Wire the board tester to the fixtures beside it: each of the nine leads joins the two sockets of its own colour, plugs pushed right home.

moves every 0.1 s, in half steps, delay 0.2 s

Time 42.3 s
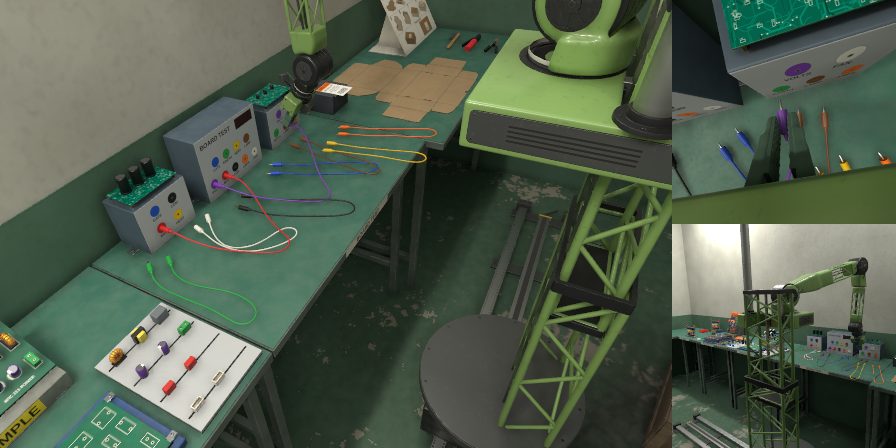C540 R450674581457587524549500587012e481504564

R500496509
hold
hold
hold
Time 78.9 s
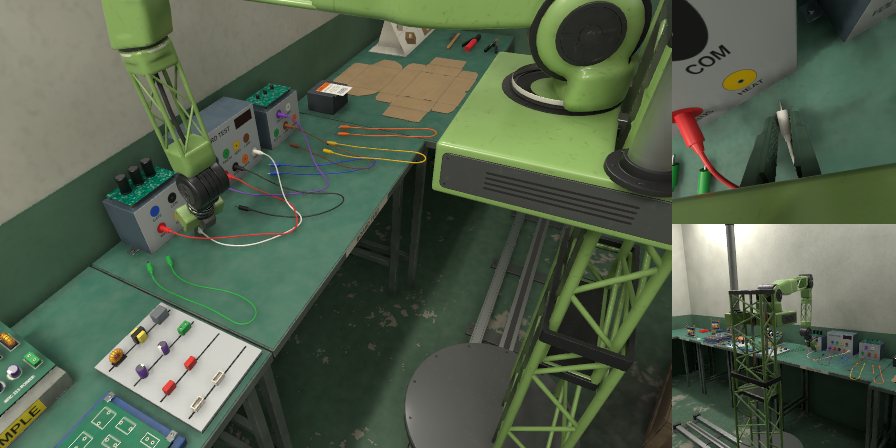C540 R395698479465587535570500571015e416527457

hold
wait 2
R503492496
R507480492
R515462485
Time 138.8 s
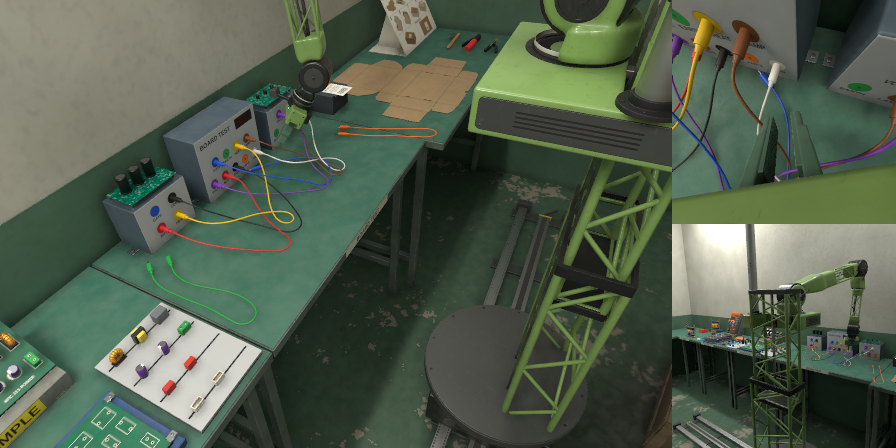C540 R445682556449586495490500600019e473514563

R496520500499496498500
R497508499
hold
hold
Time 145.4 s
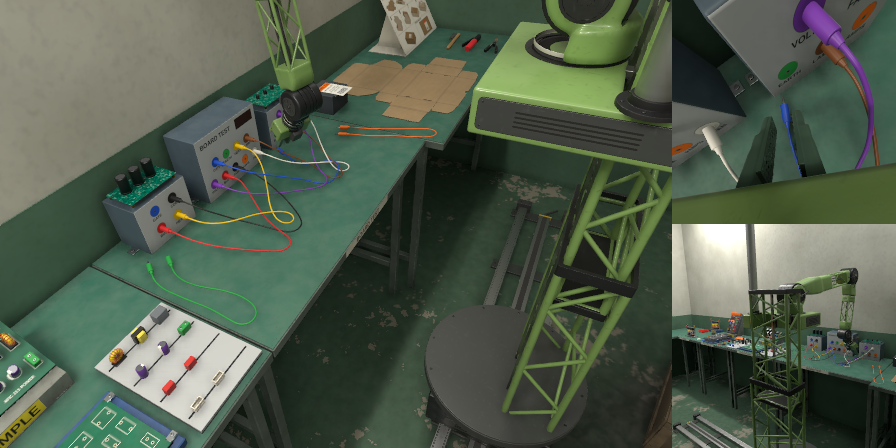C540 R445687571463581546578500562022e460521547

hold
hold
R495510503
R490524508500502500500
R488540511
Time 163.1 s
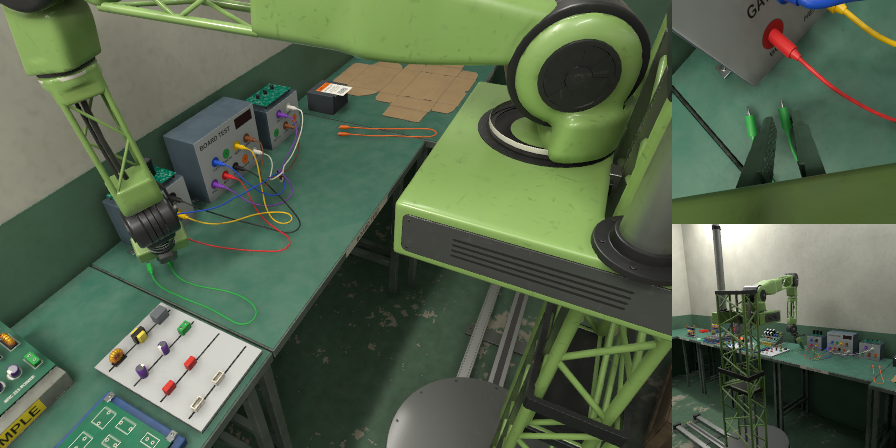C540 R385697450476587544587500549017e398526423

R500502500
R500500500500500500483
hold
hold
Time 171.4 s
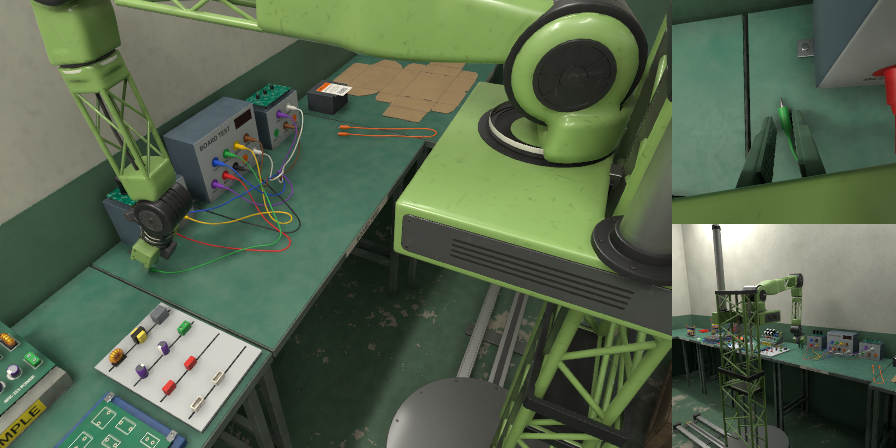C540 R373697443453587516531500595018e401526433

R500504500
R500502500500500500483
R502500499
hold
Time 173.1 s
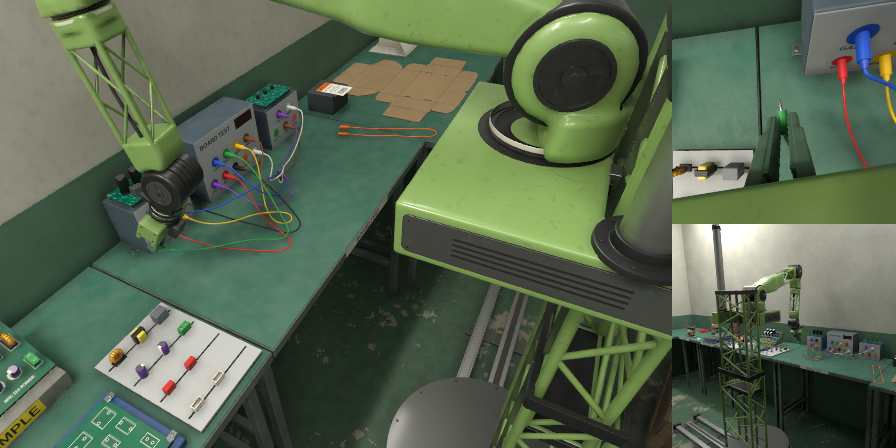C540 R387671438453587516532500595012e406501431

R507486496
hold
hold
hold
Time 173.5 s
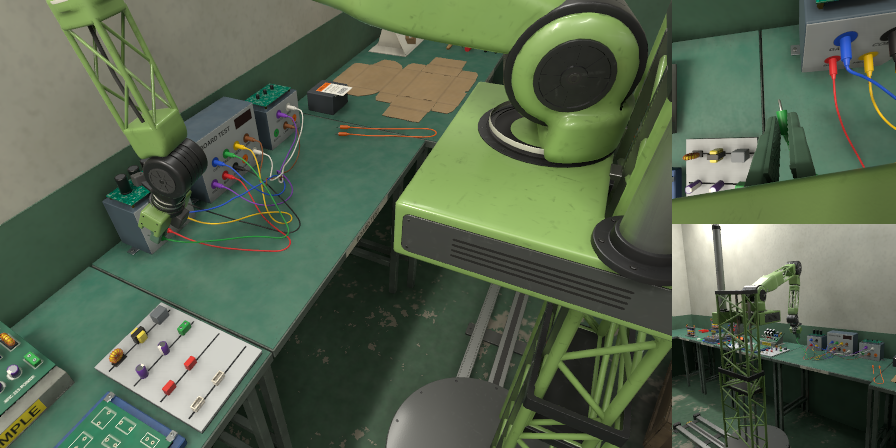C540 R389667437453587516532500595012e407497430

B500498500
B500493500
B500486500
B500478500
B500471500
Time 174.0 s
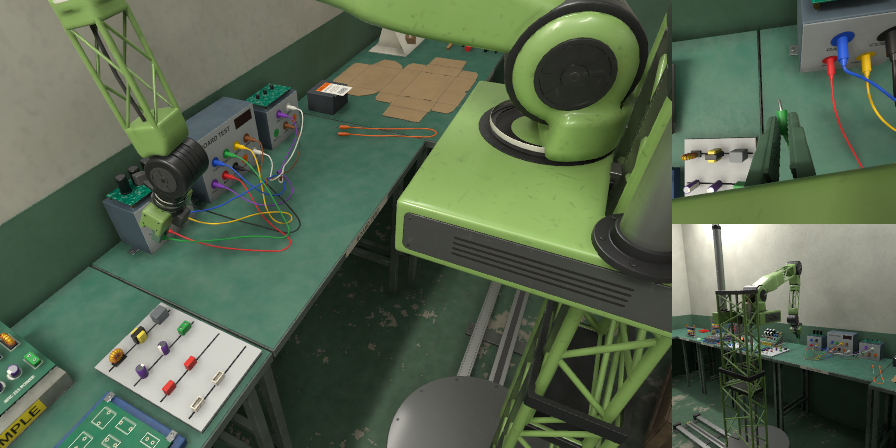C540 R391667441453587516532500595012e408497433

B500465501
B500458501
B500453500
B500448500
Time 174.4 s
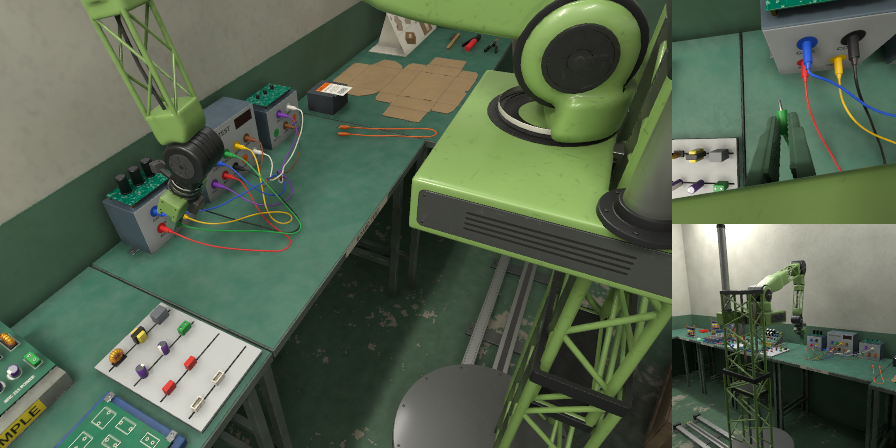C540 R397667452453587516531500595012e415497446

B500443501
B500439501
R501500502 B499437500
B499435500
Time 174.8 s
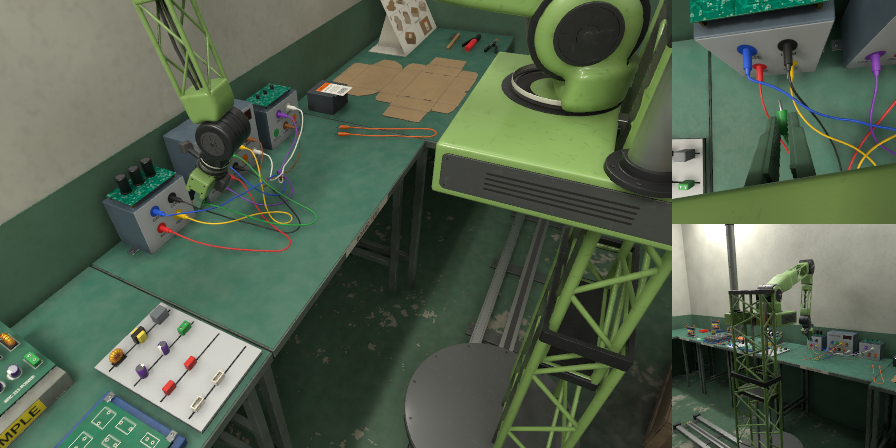C540 R409667473453587516531500595012e427497467

R500500500 B500433501
B500432501
B500432501
B500433501
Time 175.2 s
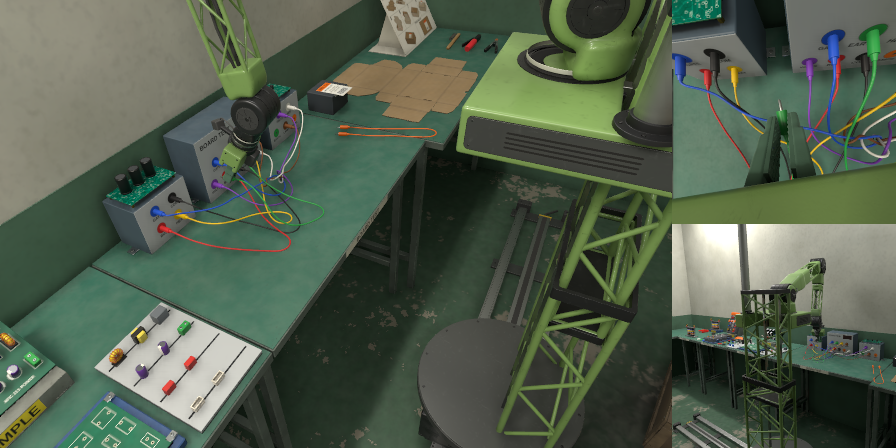C540 R425667502453587516531500595012e441497492

B499435501
B499438500
B500442500
B500446500
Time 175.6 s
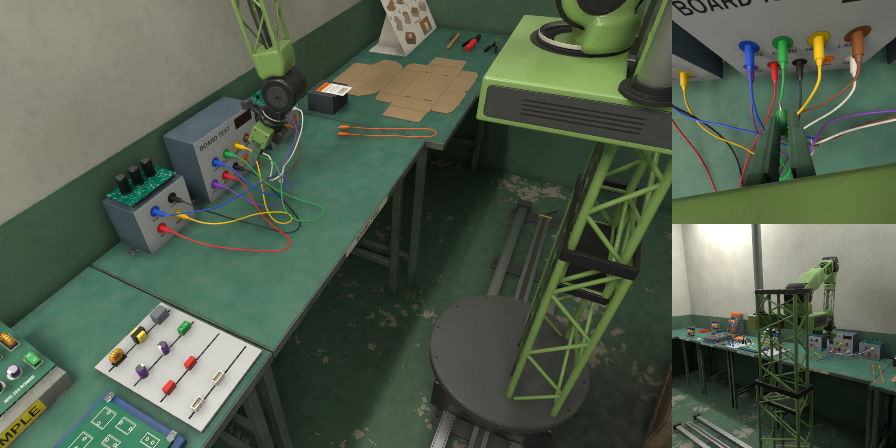C540 R438667526453587516531500595012e454497517

B500451501
B500456501
B499462500
B499468500
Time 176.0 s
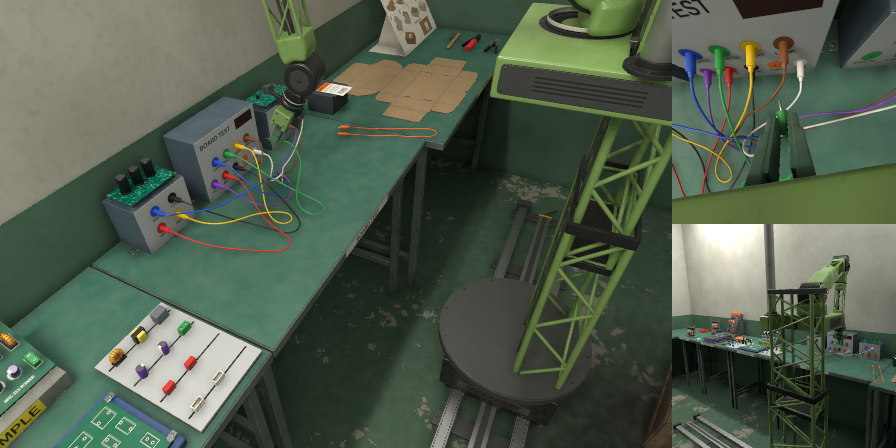C540 R447667544453587515531500595012e464497535

B500475500
B500482500
B500490500
hold
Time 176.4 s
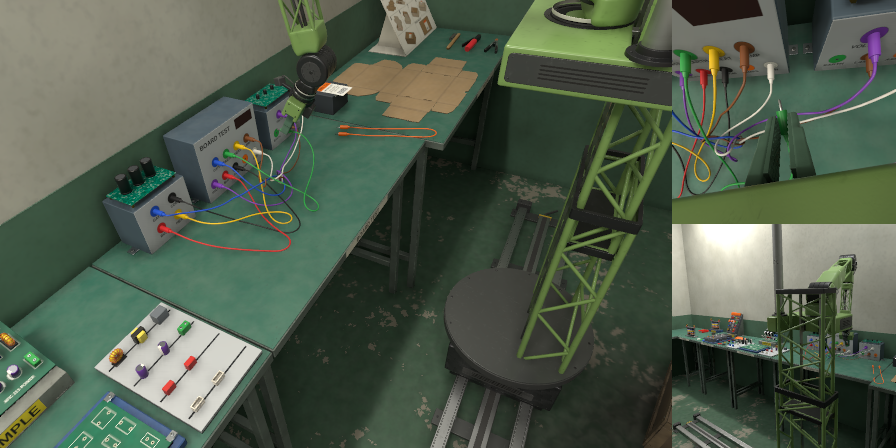C540 R452667553453587515531500595012e470497546

hold
hold
hold
hold
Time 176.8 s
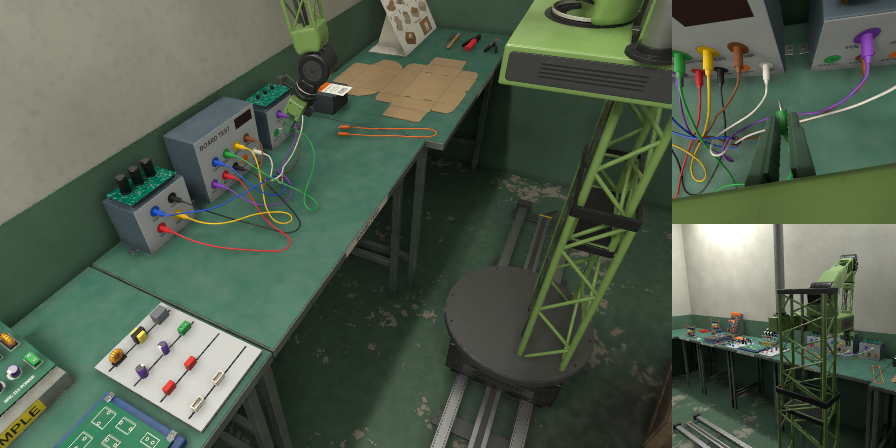C540 R452667553453587516531500595012e470497546

hold
R500502509509504495500
R500506521520508491500
R501508527528510489500
R502506533532512488500
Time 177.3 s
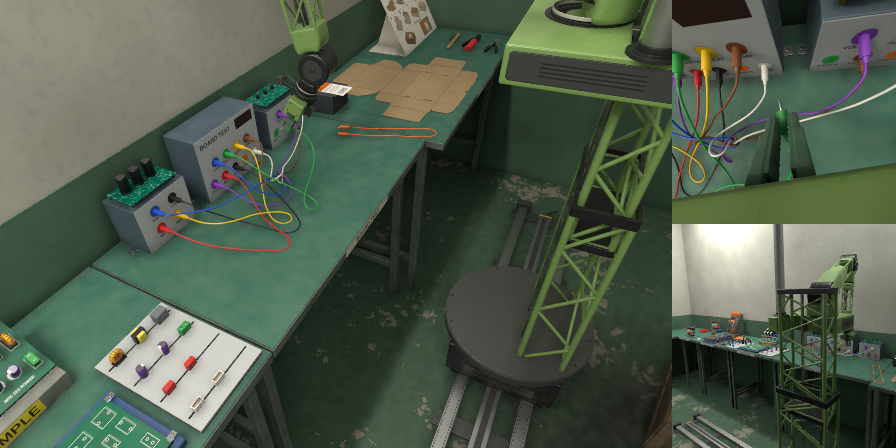C540 R452667554455587520532495594012e470498543

R503506535534512484500
R502506533534512484500
R504508532535512486500
R504506532534512487500
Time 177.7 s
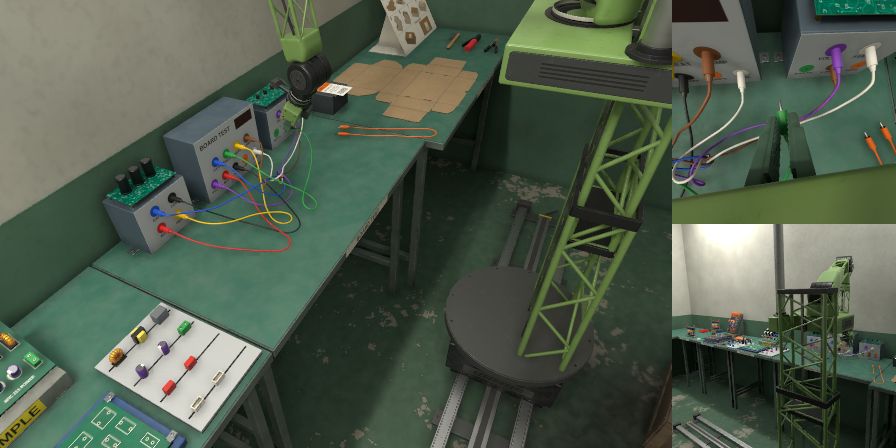C540 R453669562468583546538467586012e466501534

R502504524524510490500
R501502515515506494500
R502502508510502497500
hold
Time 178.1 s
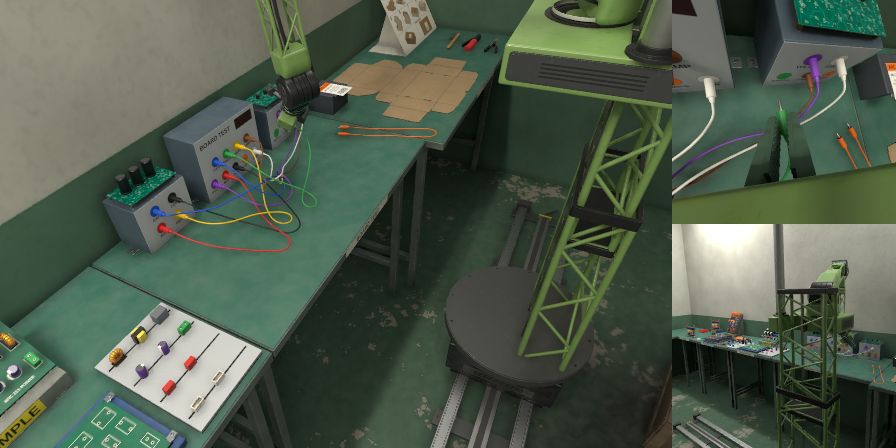C540 R453670567477576561541451577012e464507528

hold
hold
hold
hold
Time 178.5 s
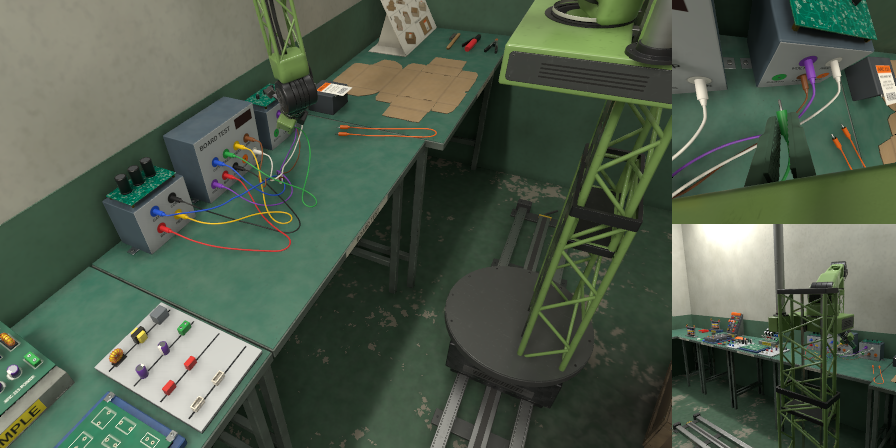C540 R453670567478574563541448575012e463508528

hold
R498498501
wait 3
R498512508
R492524520498500501500
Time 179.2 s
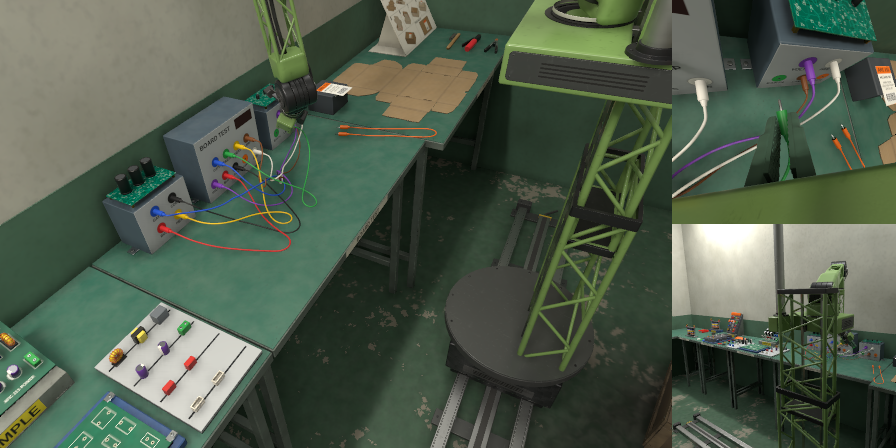C540 R453670567478574563541448575012e463508528

R486544537
R483558550
R483560550
R486548542500500500500
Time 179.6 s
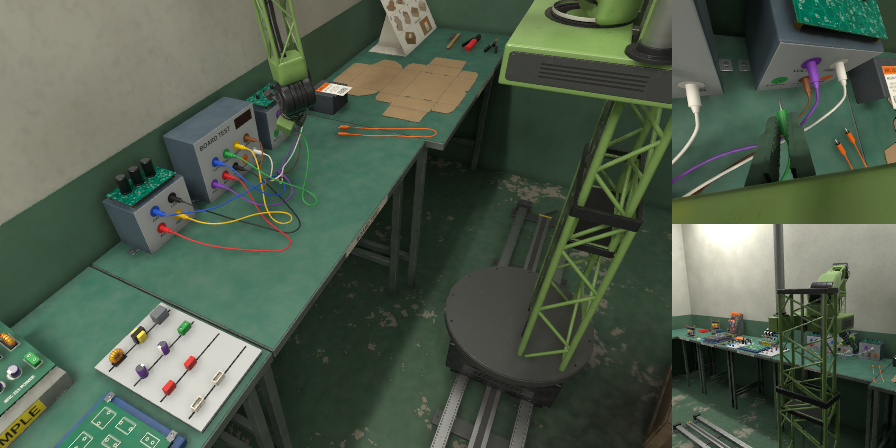C540 R451677573478574563541448575012e463516535

R491530525
R495516512
R498506505
hold
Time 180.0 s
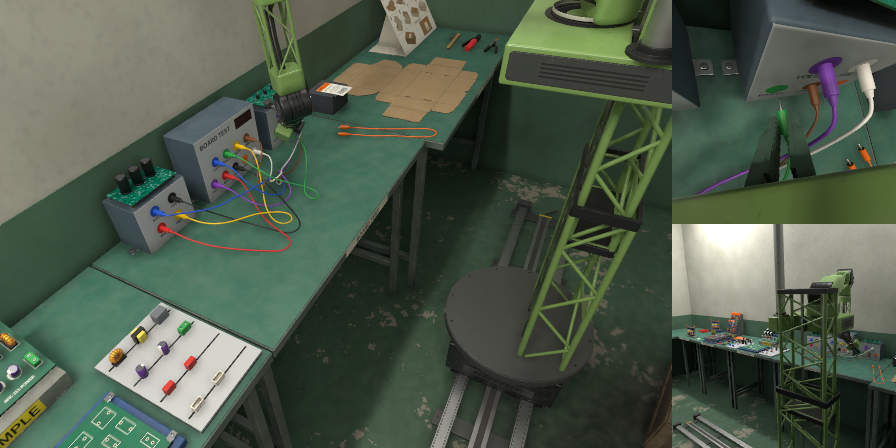C540 R448686581478574563541448575012e462524541

R500500500
hold
hold
hold
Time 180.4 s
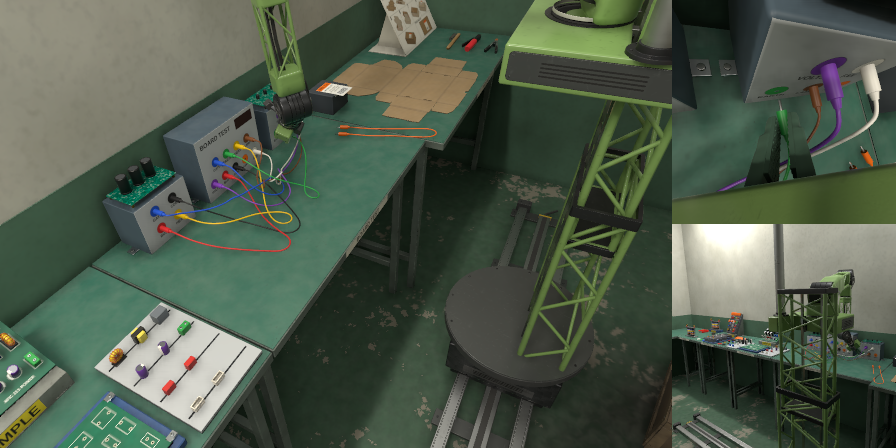C540 R448686581478574563541449575012e462524541

R495498503
R488498507
R487500509
R487500509
R484500508
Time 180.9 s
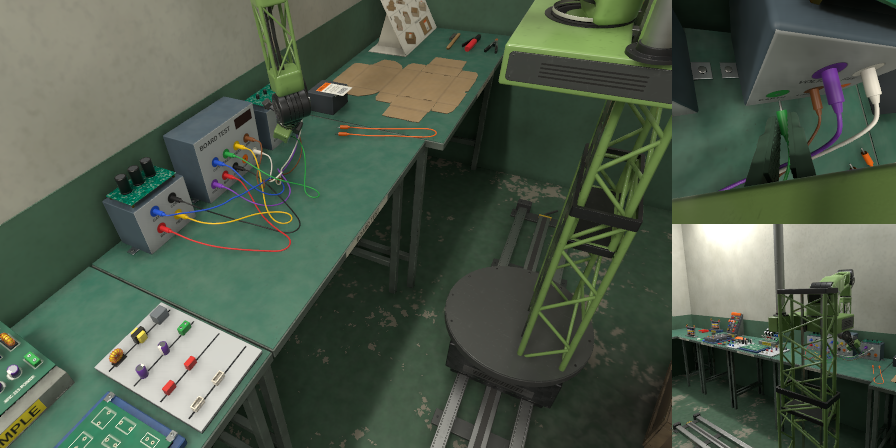C540 R446686582478575563541449575012e463524542

R480500509
R481500510
R482500509
R484500508
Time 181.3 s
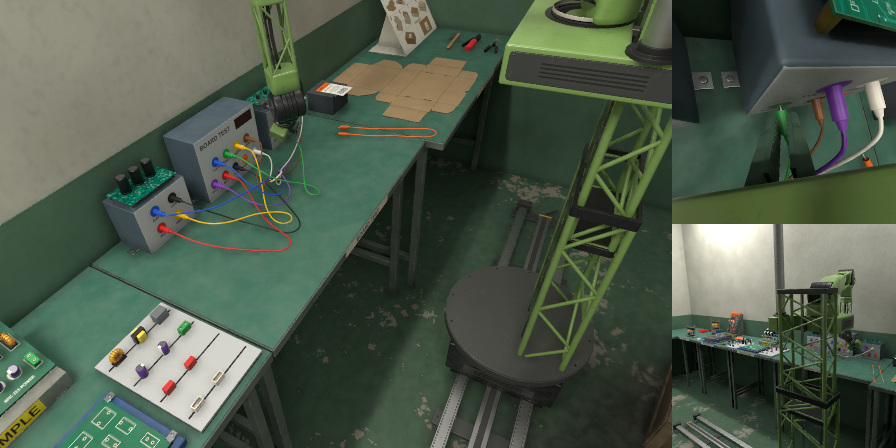C540 R443686584478575563541448575012e463524543

hold
hold
R495498503
R498498501501498502510
R500498500501500502507
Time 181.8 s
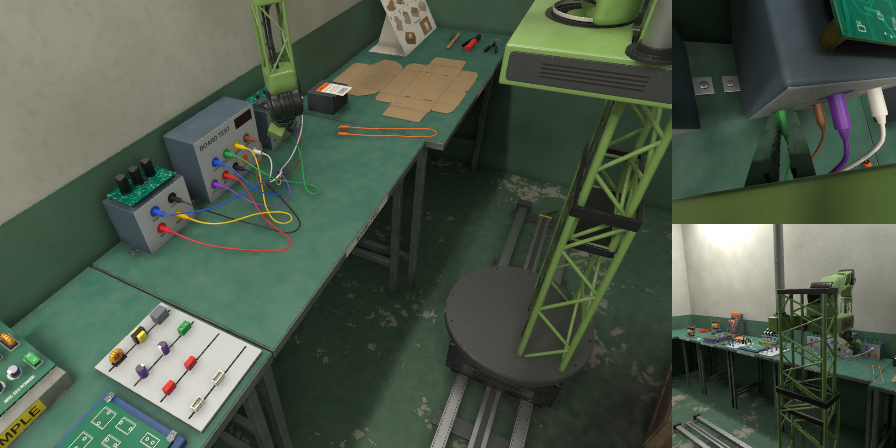C540 R443686584479575563541449575012e463524543

hold
hold
R501500497
R504490491
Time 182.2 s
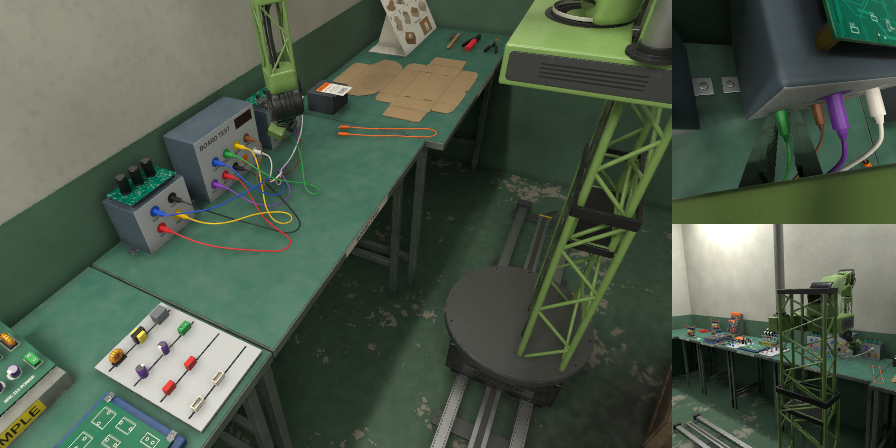C540 R443686584478575563541449575019e463524543

R508478480
R521456466498498501500
R536442456496496502500
R554436462493494504500
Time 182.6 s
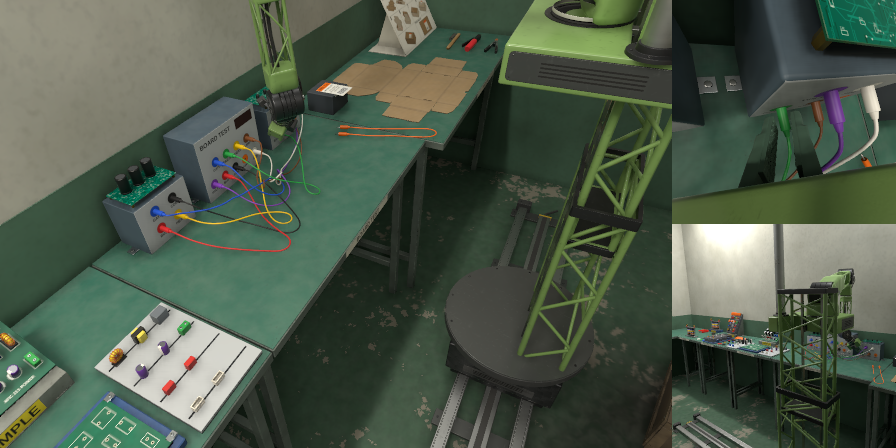C540 R444683581478575563541449575019e463518539

R569446477488492507503
R580470505484488508500
R583494528481486510500
R582518543479484511500
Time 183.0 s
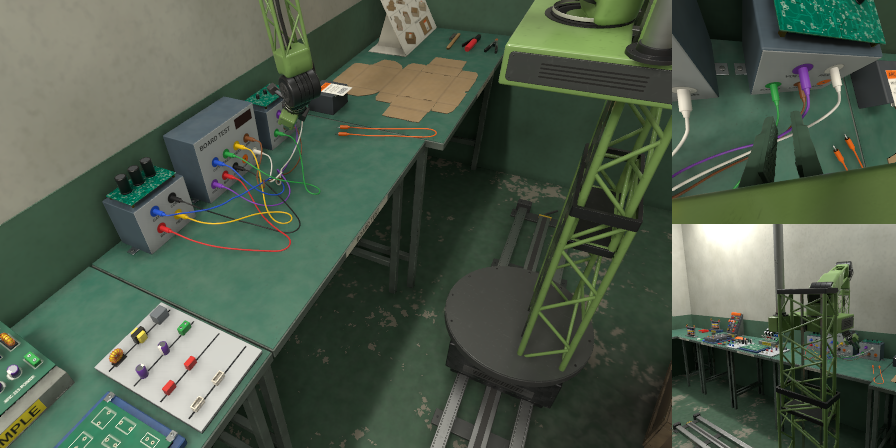C540 R456670574471577556539456581022e467506543

R580528548479484511500
R577532547479484511500
R573532543477484512500
R568532538477484512500
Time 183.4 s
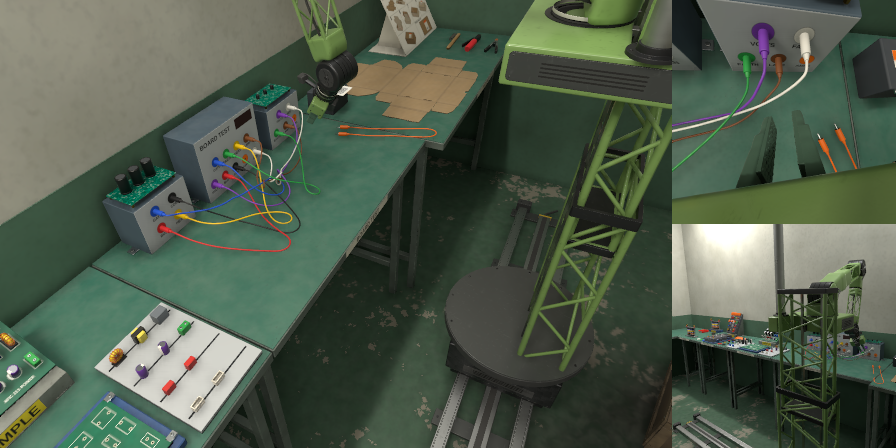C540 R474674583459582540532471590022e476511572

R566534535477482512500
R563532532480484513500
R557530526482486512500
R544524519484488508500
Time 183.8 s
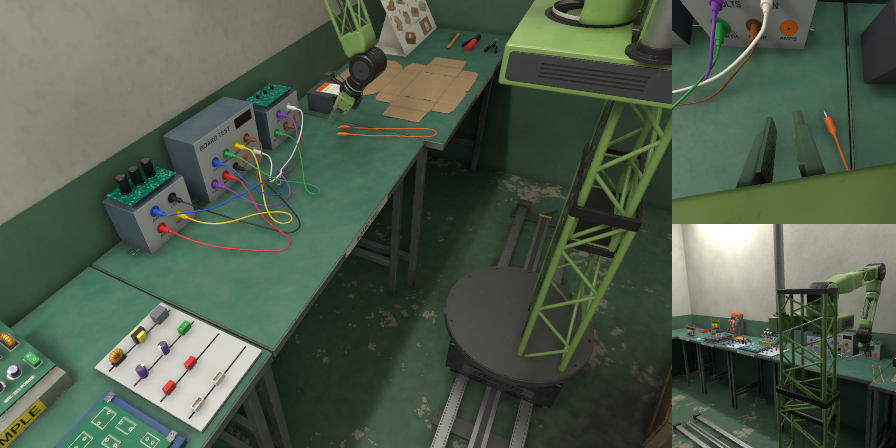C540 R490681592447582519521491597022e492521603

R526516511489492506500
R512506505495496503500
R503502501
hold
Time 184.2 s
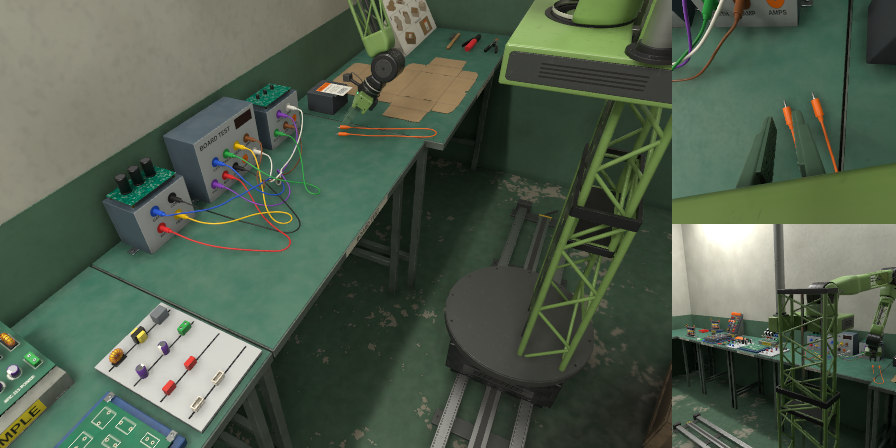C540 R497685594442581509515500599022e502526617

hold
hold
R496514502500498500500
R493530504500496500500
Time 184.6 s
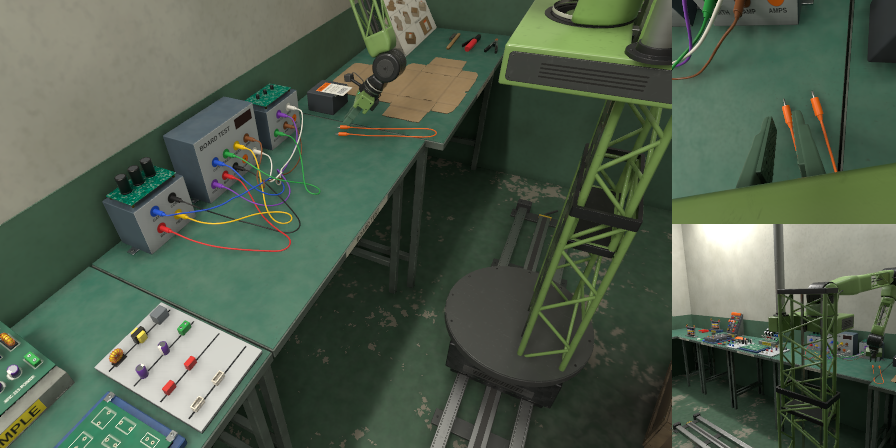C540 R497685595442581509515500599022e502526618

R487546505
R484554504502498499495
R488542502502498499500
R494524501
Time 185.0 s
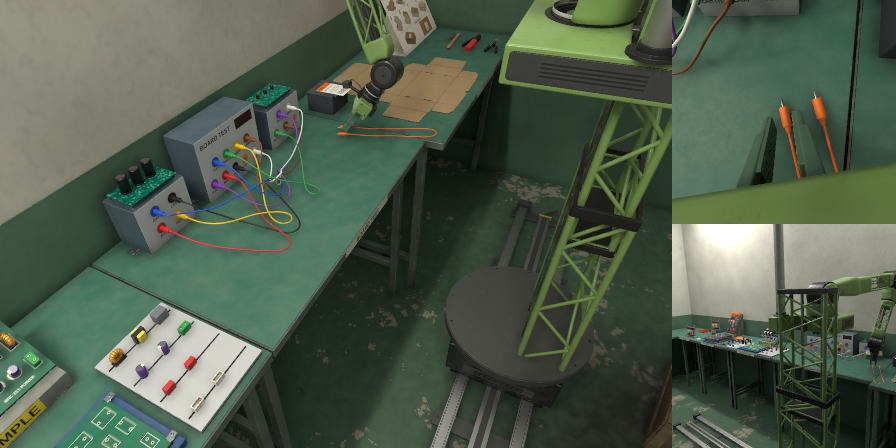C540 R494695595442581508513500599017e501534618

R498508501
hold
R500500500500500500483
hold
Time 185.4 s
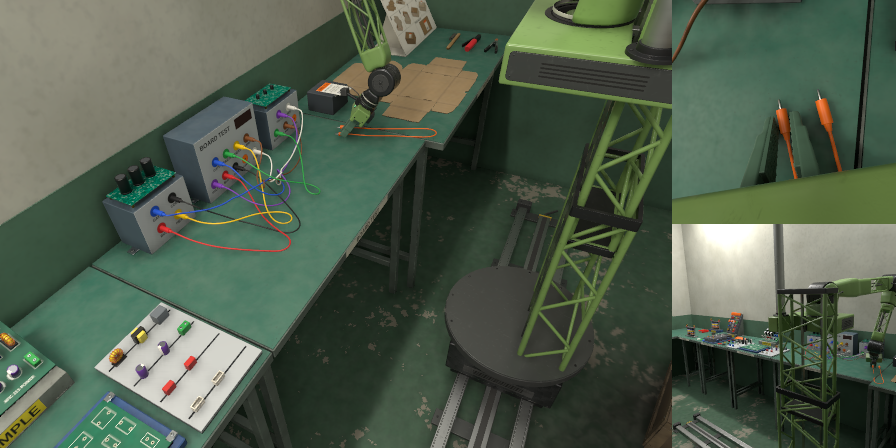C540 R493697596442581508512500599017e500537617

hold
hold
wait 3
R506494499
R512484498
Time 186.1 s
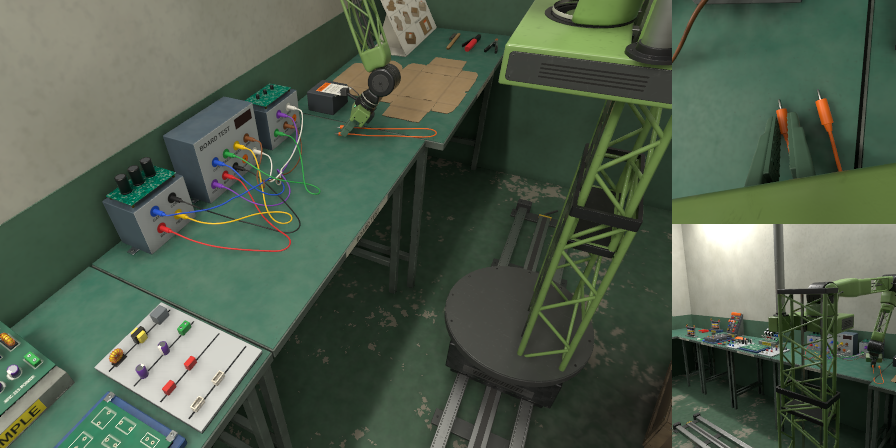C540 R493697596442581508512500599011e500537617

R520470499
R524464498
R523468497
R516480496
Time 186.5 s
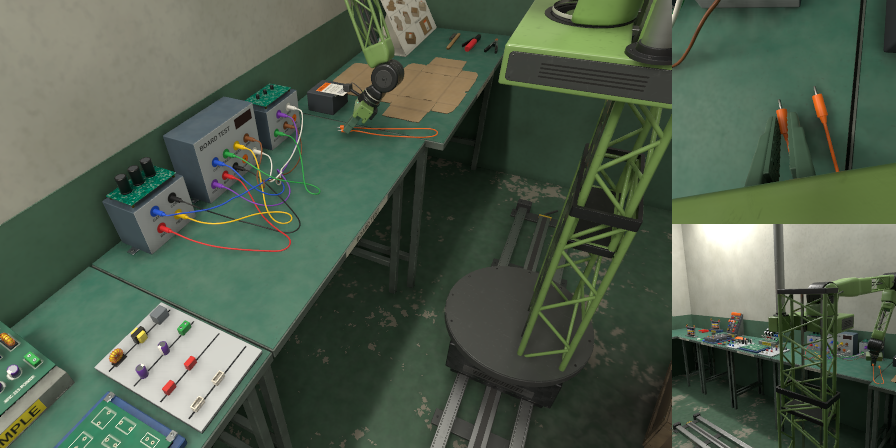C540 R498691595442581508512499599011e503533619

R506490499
hold
hold
R500500500
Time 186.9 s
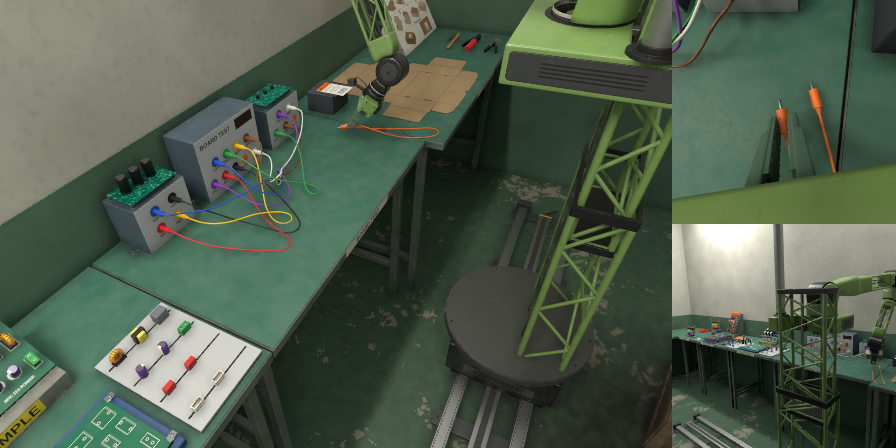C540 R499689595442581508512500599011e504531620

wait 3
R503500501
hold
R500500500
hold
hold
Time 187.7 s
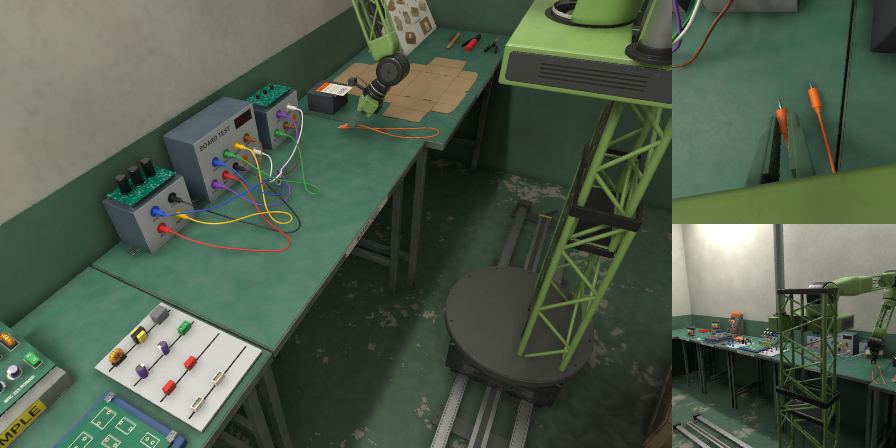C540 R500689595442581508512500599011e504531621

hold
B500504499
B500514498
B500525497
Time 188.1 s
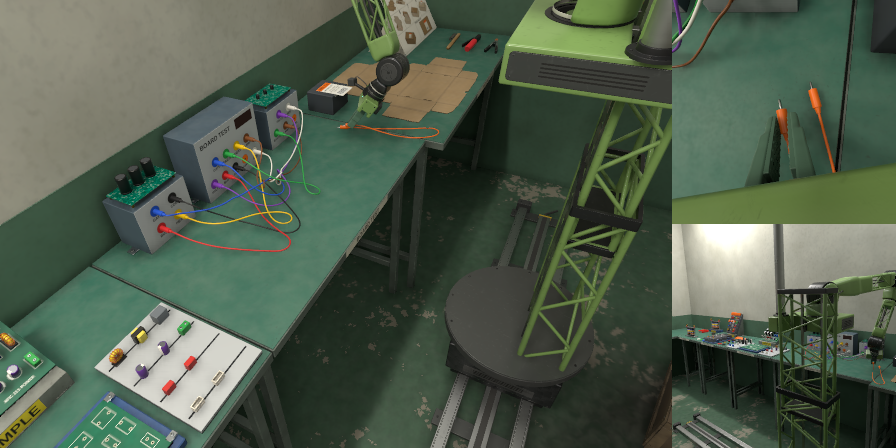C540 R499689594442581508513500599011e504531620

B500527497
B500518498
hold
hold
